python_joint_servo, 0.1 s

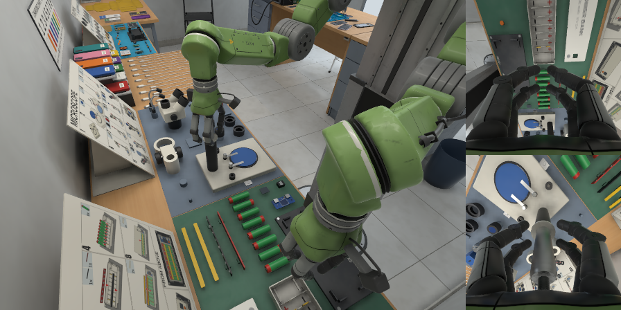R joints -13 -9 47 69 130 135 97, 481 -105 165, 0 0 -100, 71 71 0, 43, tips 19 -30 146, 18 29 146, -18 30 146, -18 -29 146. L joints 18 -20 70 56 130 135 -72, 459 320 198, 0 0 -100, 100 -7 0, 10, tips 19 13 146, 18 -13 146, -18 -13 146, -18 13 147. Torso joints 836. Base. Camera 649 419 614, -30 -65 -70, -91 42 0
right.servo_j([-0.225, -0.156, 0.821, 1.198, 2.261, 2.364, 1.701])
right.gripper.move(0.043)
right.move_thumb(0.019, -0.030, 0.146)
right.move_index(0.018, 0.029, 0.146)
right.move_middle(-0.018, 0.030, 0.146)
right.move_ring(-0.018, -0.029, 0.146)
left.servo_j([0.314, -0.349, 1.216, 0.983, 2.268, 2.349, -1.259])
left.gripper.move(0.010)
left.move_thumb(0.019, 0.013, 0.146)
left.move_index(0.018, -0.013, 0.146)
left.move_middle(-0.018, -0.013, 0.146)
left.move_ring(-0.018, 0.013, 0.147)
torso.move(0.836)
base.move(0.000, 0.000, 0.000)

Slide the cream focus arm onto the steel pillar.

right.servo_j([-0.224, -0.162, 0.843, 1.196, 2.244, 2.388, 1.682])
right.gripper.move(0.044)
right.move_index(0.018, 0.031, 0.146)
right.move_ring(-0.018, -0.031, 0.146)
left.move_middle(-0.018, -0.013, 0.147)
left.move_ring(-0.018, 0.013, 0.146)
